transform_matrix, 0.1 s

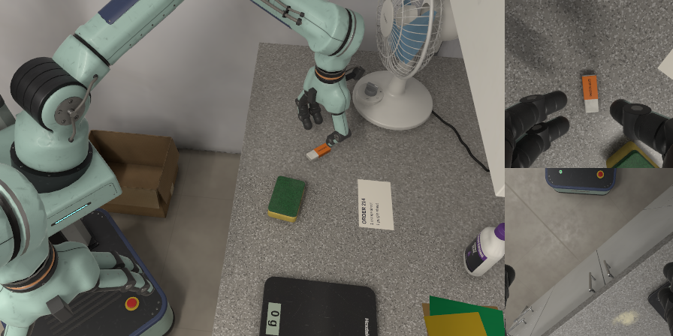R 527 76 1166, 0 0 -100, 0 100 0, 152, tips 0 -92 177, 15 90 178, -15 90 178. L 400 681 1002, 1 6 -100, 99 -11 0, 44, tips 0 34 177, 15 -32 178, -15 -33 178. Camera 816 141 1787, -45 36 -82, 62 78 0
right matrix: -1.000 0.003 0.000 0.527 0.003 1.000 0.002 0.076 0.000 0.002 -1.000 1.166; gripper: 0.152; thumb: 0.000 -0.092 0.177; index: 0.015 0.090 0.178; middle: -0.015 0.090 0.178
left matrix: 0.111 0.994 0.006 0.400 0.992 -0.111 0.059 0.681 0.060 0.000 -0.998 1.002; gripper: 0.044; thumb: 0.000 0.034 0.177; index: 0.015 -0.032 0.178; middle: -0.015 -0.033 0.178

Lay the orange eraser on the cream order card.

right matrix: -1.000 0.003 -0.001 0.527 0.003 1.000 0.002 0.076 0.001 0.002 -1.000 1.166
left matrix: 0.111 0.994 0.003 0.400 0.994 -0.111 0.003 0.681 0.003 0.002 -1.000 0.993; index: 0.015 -0.033 0.178; middle: -0.015 -0.032 0.178
